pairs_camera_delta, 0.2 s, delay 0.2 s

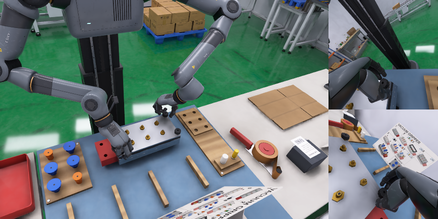R -166 157 870, -9 73 68, 77 48 -42, 36, tips 16 21 124, 26 73 125, 6 73 124, -13 40 67. L 6 15 1040, -8 73 68, 91 33 -25, 36, tips 16 -21 124, 26 -72 125, 6 -73 124, -13 -40 67. Base. Camera 821, 9 -73 -68

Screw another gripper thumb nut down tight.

R: position x=-1 y=-1 z=-1 rotation rx=+4.5 ry=-33.3 rz=-31.7 grip=+1 thumb thumb_x=+0 thumb_y=-1 thumb_z=+0 index index_x=+0 index_y=+0 index_z=+0 ring ring_x=+0 ring_y=+0 ring_z=+0 | L: position x=+0 y=+1 z=+0 rotation rx=+3.4 ry=-33.8 rz=-31.2 grip=-1 thumb thumb_x=+0 thumb_y=+0 thumb_z=+0 index index_x=+0 index_y=+0 index_z=+0 middle middle_x=+0 middle_y=+0 middle_z=+0 ring ring_x=+0 ring_y=+0 ring_z=+0 | base forward=+0 left=+0 turn_left=+0.0
